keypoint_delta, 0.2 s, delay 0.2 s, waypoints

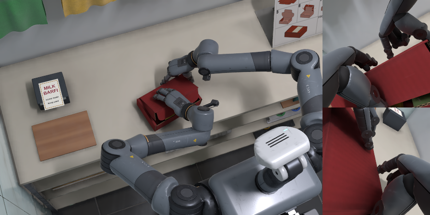R 174 1717 748, 5 100 -8, -100 5 0, 71, tips 16 -13 122, 29 106 124, 6 44 75, -13 40 67. L 150 1685 638, -16 97 16, 69 23 -68, 96, tips 19 7 123, 29 -106 124, 6 -108 124, -18 -108 121. Base. Camera 1779, 6 94 34, 100 -6 0

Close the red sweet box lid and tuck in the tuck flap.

R500502498496500501505499498i499497501m500500499r500500500 L487501520509496491512512486t501497501i500499500m500501500r500501500 B500500500
